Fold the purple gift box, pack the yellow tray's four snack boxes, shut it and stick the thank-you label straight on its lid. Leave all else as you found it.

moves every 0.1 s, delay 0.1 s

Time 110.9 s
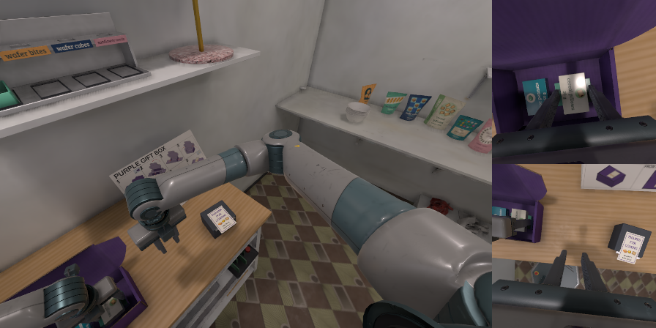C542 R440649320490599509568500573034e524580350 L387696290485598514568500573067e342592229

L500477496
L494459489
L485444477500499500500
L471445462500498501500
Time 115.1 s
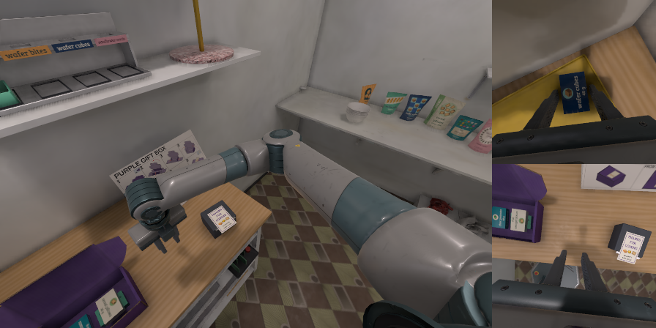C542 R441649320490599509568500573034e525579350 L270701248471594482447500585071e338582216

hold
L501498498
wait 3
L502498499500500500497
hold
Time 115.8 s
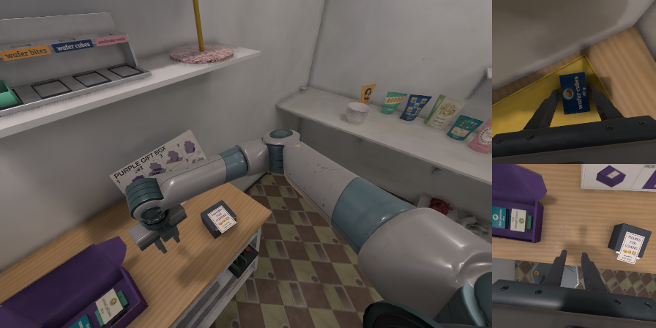C542 R441649320490599509568500573034e525579350 L270701248471594482447500585069e338582216

L502498500500500500497
hold
L501498500500500500497
hold
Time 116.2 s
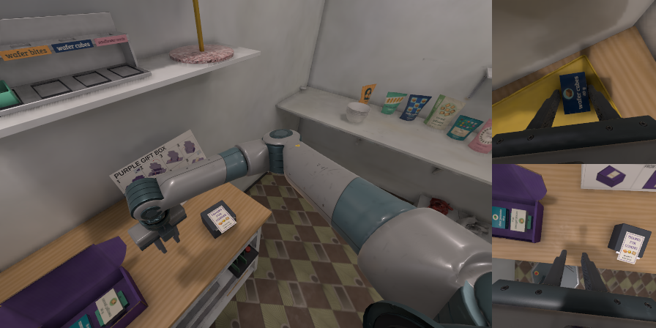C542 R441649320490599509568500573034e525579350 L270701248471594482447500585062e338582216

L502498499500500500497
L502498499
L502498499500500500497
hold
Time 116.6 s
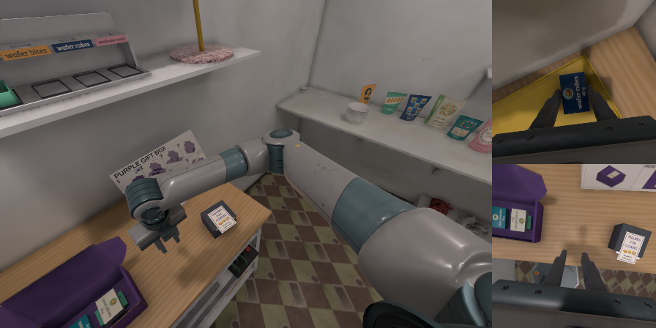C542 R441649320490599509568500573034e525579350 L270701248471594482447500585056e338582216

L501498499500500500497
hold
L501498499500500500497
hold
hold
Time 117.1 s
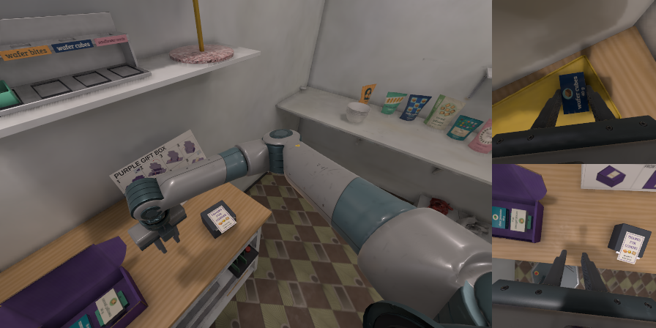C542 R441649320490599509568500573034e525579350 L270701248472594482447500585054e338582216

L502497500500500500497
L502493500
L503478500
L507461499
L520449500501502500500
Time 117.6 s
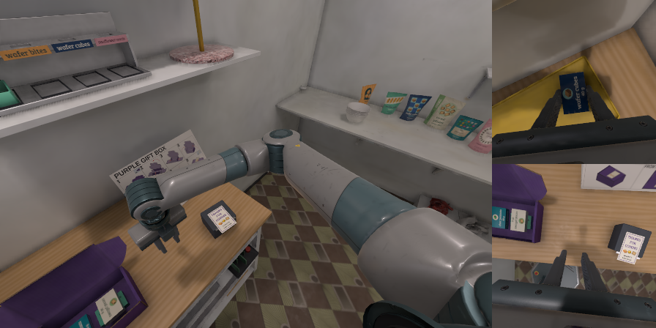C542 R441649320490599509568500573034e525579350 L271696248472594481447501585054e338578213

L535445500501505500500
L552450501500511499500
L566461501500520498500
L578471502499529496500
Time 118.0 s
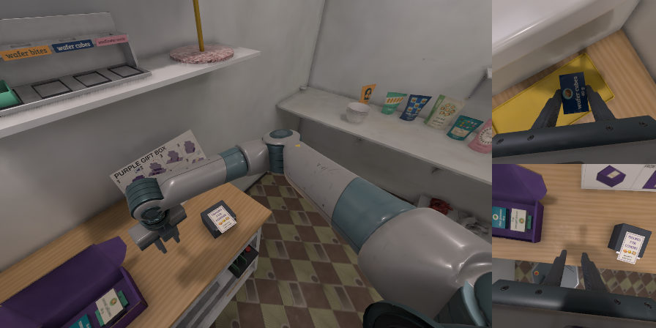C542 R441649320490599509568500573034e525579350 L285679249470594485457500590054e337564198

L587479502499536495500
L593483502499540494500
L596488502500543494500
L598494503500545494500e506486480
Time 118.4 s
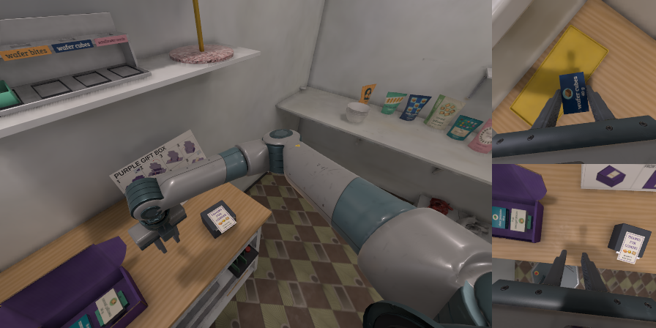C542 R441649320490599509568500573034e525579350 L314673249471596497499502600054e339554185

L599499504500546494500e504494487
L598503509499544494500
L595504522500540495500
L588505536501532497500
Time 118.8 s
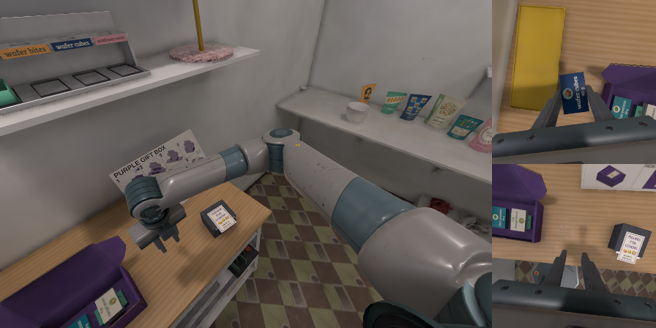C542 R441648321490599509568500573034e524579351 L345672253478597510548502588054e339553184

L579504552502523500500e489542551
L566510558503515502500e491550561
L548525551505509504500e496551563
L531540535505505505500
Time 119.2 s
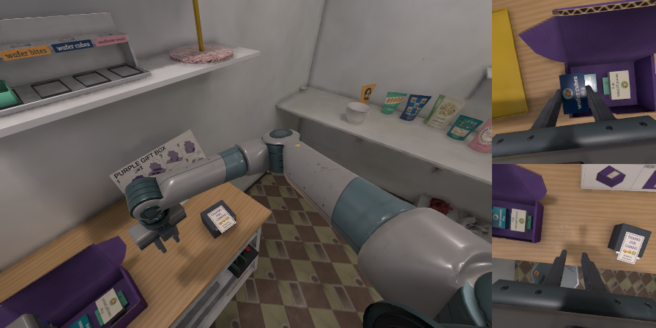C542 R441649320490599509568500573034e524579350 L368677270480596518566500575054e336569201

L514548517505503505500
L504546505
L500535499503501502500
L500522498
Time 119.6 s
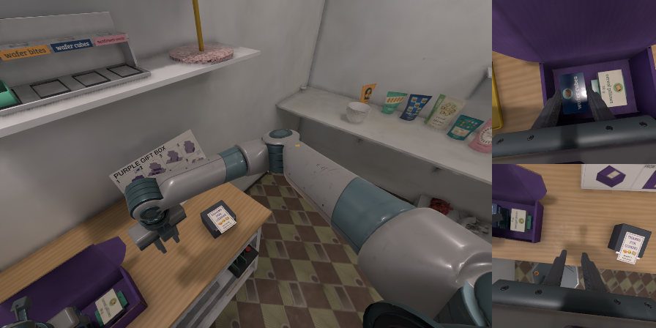C542 R441649320490599509568500573034e524579350 L371693274476594523568500573054e338581210

hold
hold
hold
hold
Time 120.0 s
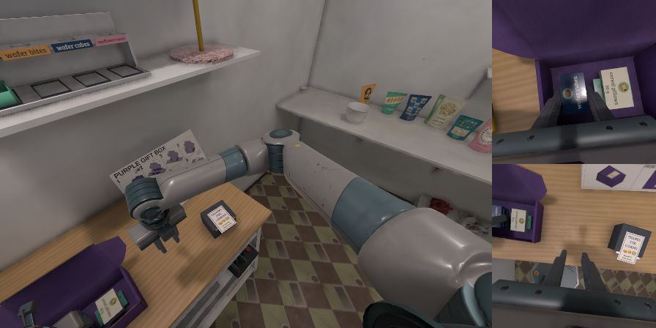C542 R441649320490599509568500573034e524579350 L371695274476594523568500573054e338582211

hold
L501499499500500500512
hold
hold
hold
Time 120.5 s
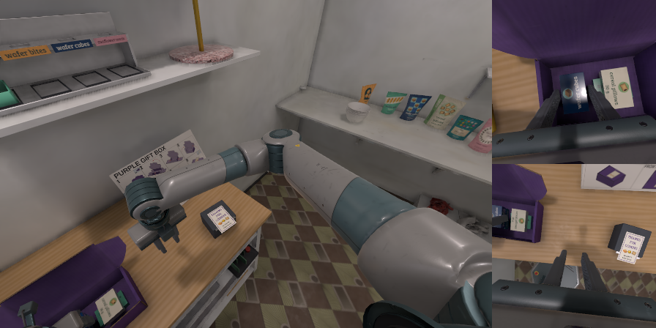C542 R441649320490599509568500573034e524579350 L371696274476594523568500573066e338582211

L502494500
L504482500
L505464500500502501500
L504445499498507501500
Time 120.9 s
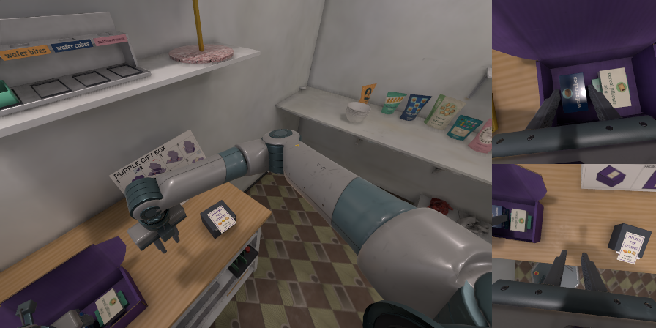C542 R441649320490599509568500573034e524579350 L372691274476594524569500573066e338580209

R501500499500498500500 L499433496496515501500
R501501500501494499500 L490433490494525501500
R500504500502488497500 L482440485492534501500
R500506501504481495500 L477448482491538501500
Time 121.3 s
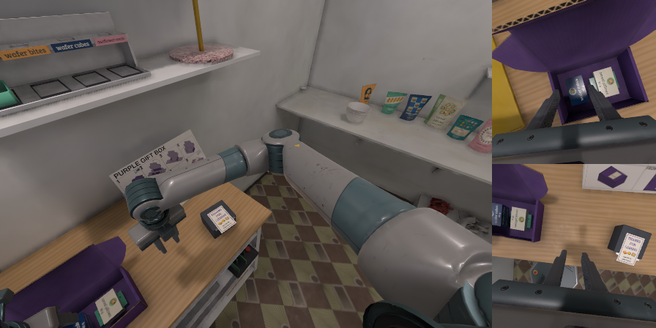C542 R440650320491599510564499577034e523579350 L369669272480595523584505553066e336565197

R499507501504478494500 L475453481491540501500
R500507502504479495500 L475456481491540501500
R500506502503483496500 L474457482491540501500
L474457482491541501500e513474463
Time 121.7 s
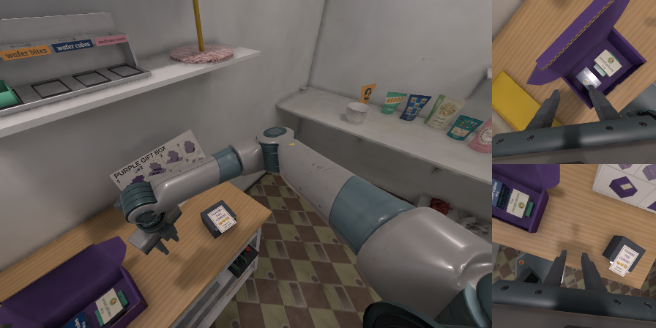C542 R440653321494599512543491590034e521577350 L360654266489597520599509509066e340551182

R501501500501495499500 L475458481491540501500e513481469
L479463483492534501500
L484472486494526501500
L491483492496516501500
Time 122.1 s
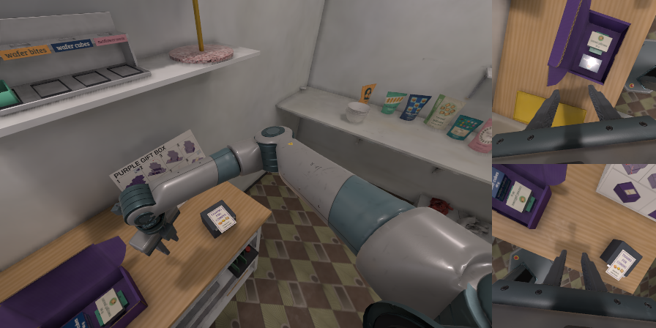C542 R440653322495599513539490591034e520577349 L352642261495599514594509469066e344545172

L496492496
hold
hold
hold
hold
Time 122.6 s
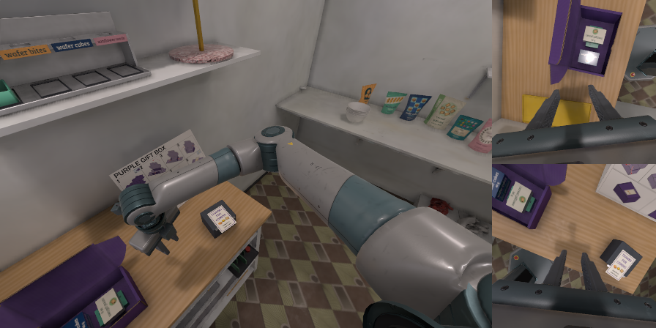C542 R440653322495599513539490591034e520577349 L351640260495599512592509462066e344544172

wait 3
L501500499
Le499505500
Le500511497
hold
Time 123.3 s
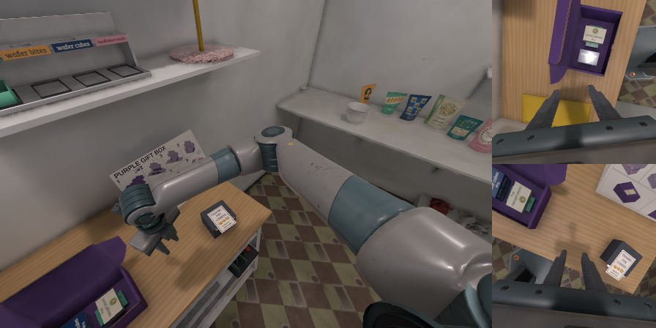C542 R440653322495599513539490591034e520577349 L351641259495599512592509462066e344546171

L502499499e500514497
Le500514498
Le500516497
Le500514497
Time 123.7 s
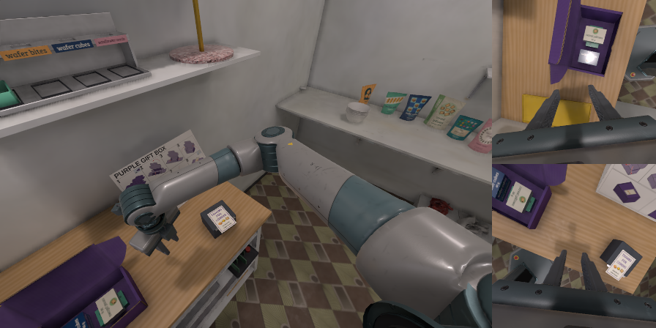C542 R440653322495599513539490591034e520577349 L351641260495599512592509462066e345551170

Re500501500 Le501514497
Le502514497
Le501514497
Le502517497
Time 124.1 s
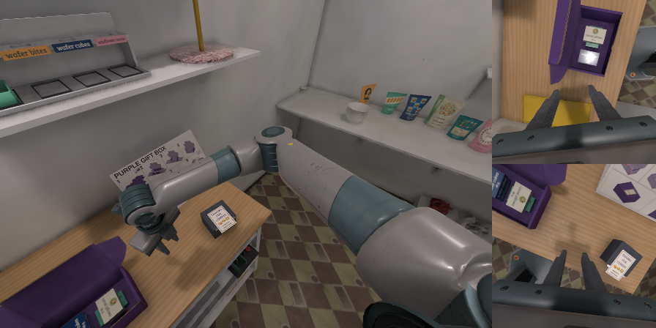C542 R440653322495599513539490591034e520577349 L351641259495599512592509462066e345555169

Le502519497
Le501515498
Le501514499
Le502518498
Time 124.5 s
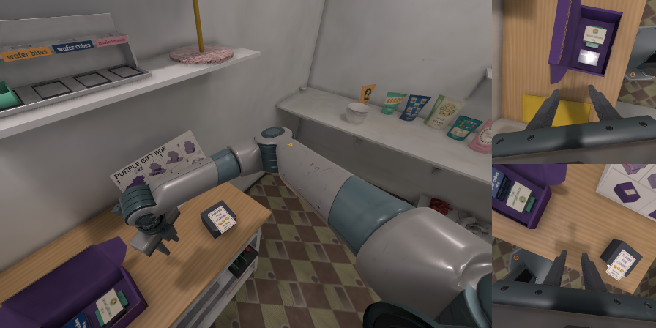C542 R440653322495599513539490591034e520577349 L351641259495599512592509462066e346560167

L501498500e502517499
Le503520498
Le503520499
Le503520499
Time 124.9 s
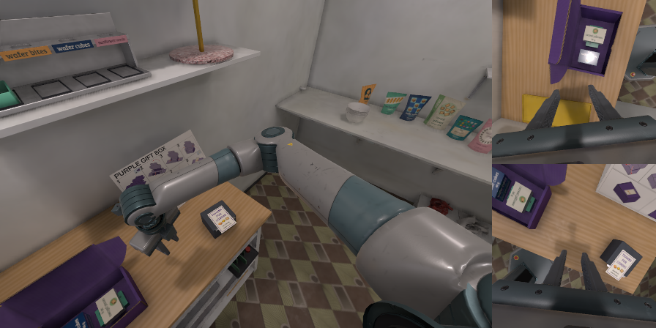C542 R440653322495599513539490591034e520577349 L351641259495599512592509462066e348568166

Le503521500
Le504523500
Le504523501
Le505525502
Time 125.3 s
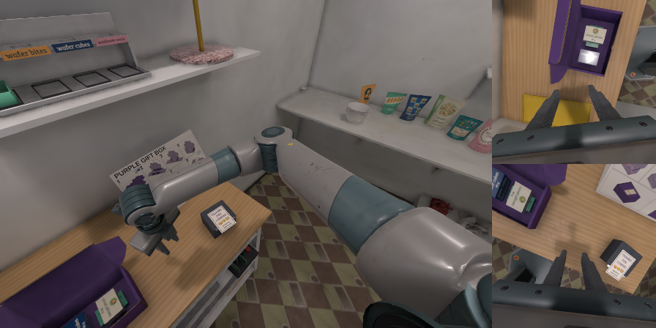C542 R440653322495599513539490591034e520577349 L351641260495599512592509462066e349575166

Le506527502
Le507530503
Le507530504
Le508533506
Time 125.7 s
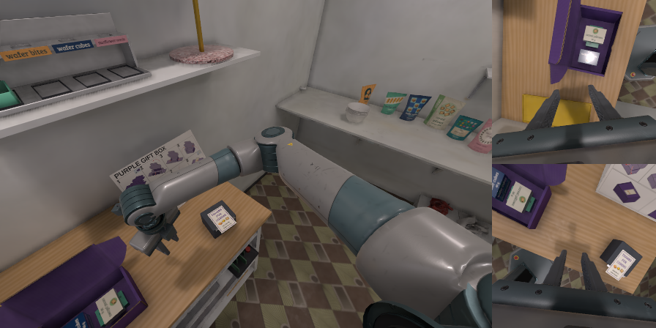C542 R440653322495599513539490591034e520577349 L350641259495599512592509462066e351585167

Le509534507
Le510535509
Le511536511
Le512537513
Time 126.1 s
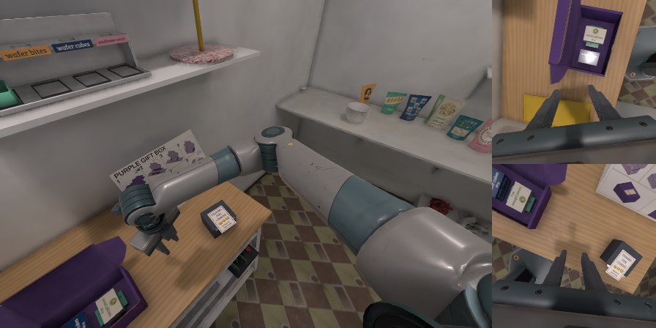C542 R440653322495599513539490591034e520577349 L351640259495599512592509462066e355597169

Le513537515
Le514537516
Le514536518
Le514534519
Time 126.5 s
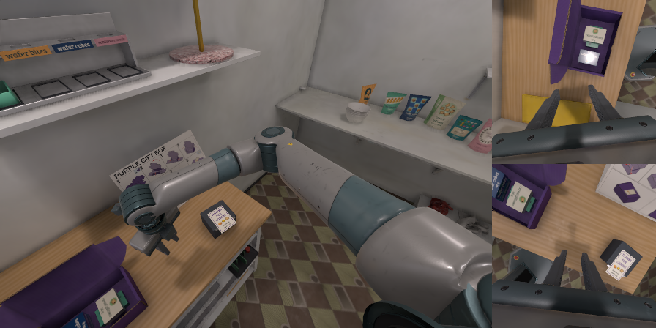C542 R440653322495599513539490591034e520577349 L351641259496599513592509462066e360609174

hold
hold
hold
hold
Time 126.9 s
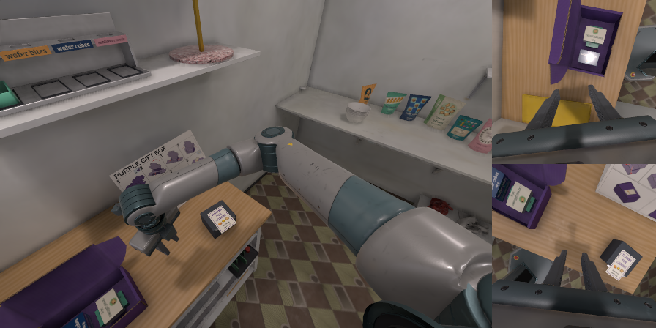C542 R440653322495599513539490591034e520577349 L351641259495599512592509462066e362615177

B500499502
B499495511
B497489525
B496482541
B495476553
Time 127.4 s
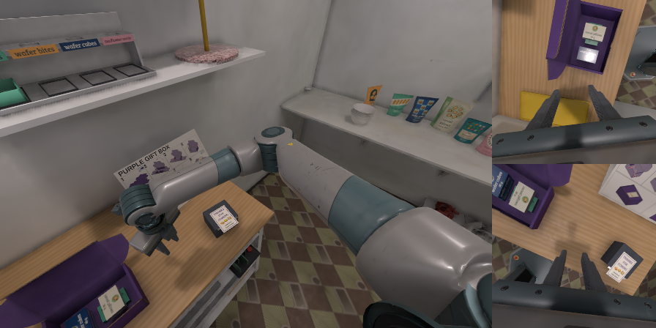C542 R440654321495599513539490591034e520577349 L351641259496599512592509462066e365615174

B494471563
B494469568
B494469569
B494470566
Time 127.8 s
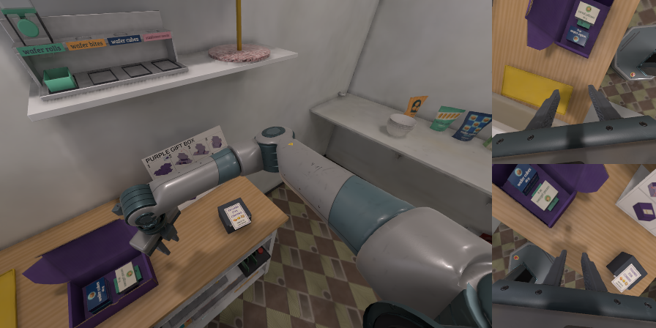C542 R440653322495599513539490591034e518577350 L351640260495599512592509462066e365615174

B495473560
B496478549
B497485536
B498492520
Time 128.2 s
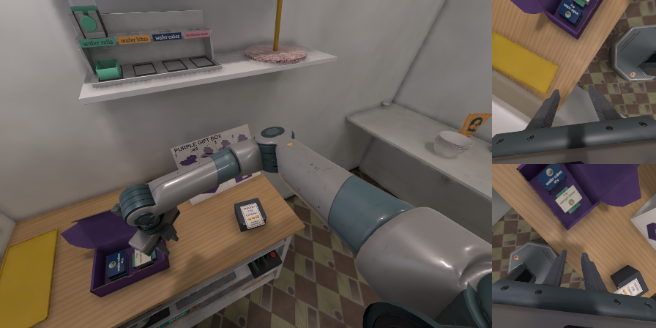C542 R439653322495599513539490591034e518577350 L350641260495599513592509462066e363615176

hold
hold
hold
hold
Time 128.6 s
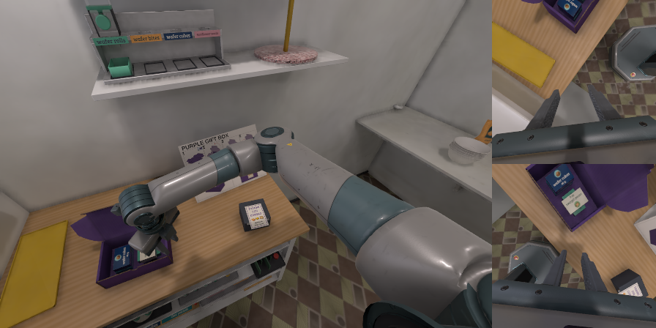C542 R439653322495599513539490591034e520577349 L350641260496599512592509462066e363615177

hold
R502497504500498501529 L502498505500502500497e493493502
R500497509499495502500 L499499511500503499500e482474497
R499496514498493503500 L498500516501505498500e467438487
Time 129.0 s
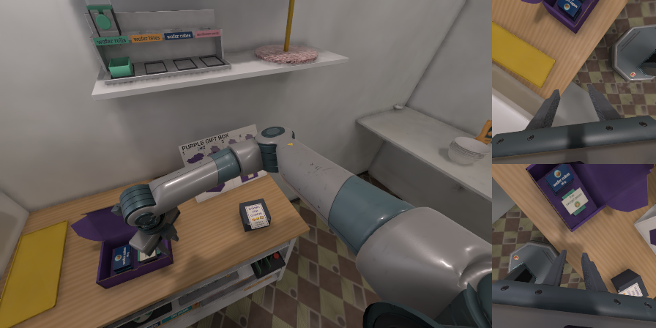C542 R440653322494599513538491592062e521577350 L350641260496599512592509461063e360612178

R500496515498493503500 L498500517501505498500e460415485
R500495515498492503500 L501500519501506497500e460408493
R500493522498489504500 L502501528501508496500e460405512
R499491531497484506500 L501501539502511495500e462406532
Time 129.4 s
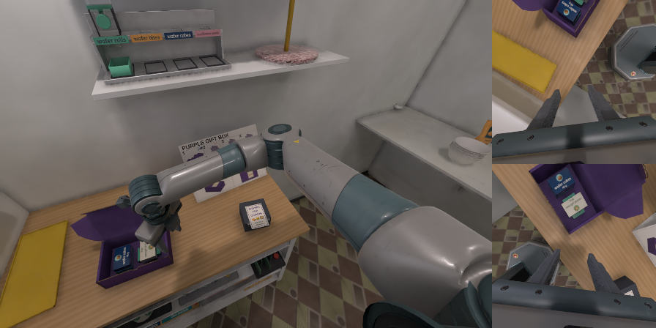C542 R439652327490599509530494595063e526575352 L350641266499599513589507455063e347583175

R499490538496481507500 L499502547502514494500e466411549
R498490542495479508500e528492508 L498502553502515494500e472421561
R497489547495477509500e525491507 L498502559503517493500e479430573
R496487551494475510500e521494505 L497502565503519492500e486440583
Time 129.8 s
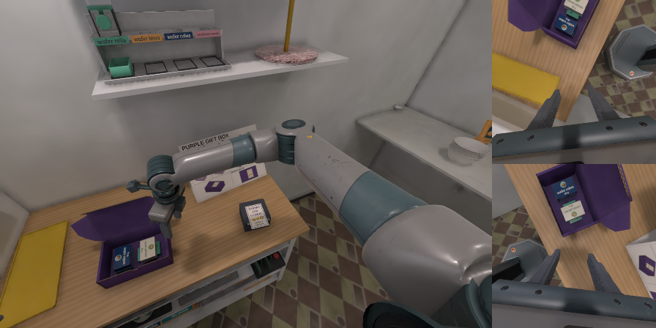C542 R438649340481598501509501600063e536573354 L349642282508599513581501442063e337555193

R490488554494475510500 L496503570503521491500e492451592
R481492557495475510500 L495503576503522491500e499465599
R474497555496478509500 L495504581504523491500e506481601
R472500546497483507500 L495504584504523491500e512499601
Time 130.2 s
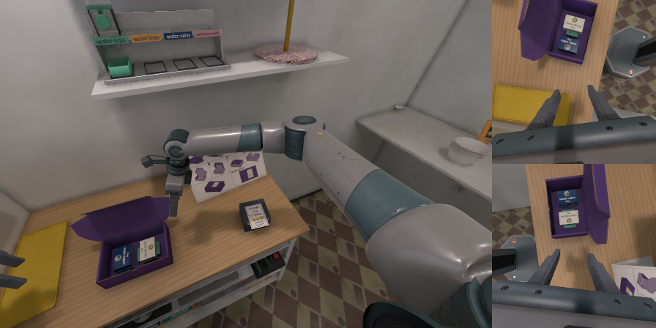C542 R434646359472595487479507598063e535574354 L347644305521597511565495424063e335541224

R476502534498488505500 L496505582504522491500e518514600
R484501519499493503500 L498505572504519492500e519529584
R494500508500496502500 L500504557503515494500e519535565
L501502534
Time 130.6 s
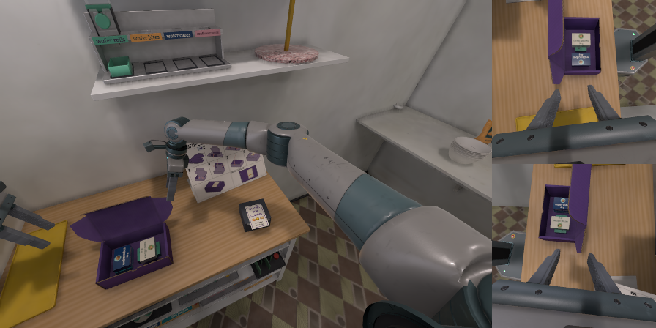C542 R426647369470593480466509593063e526575350 L345646331534594507543491410063e342548252

L502500515
hold
hold
hold
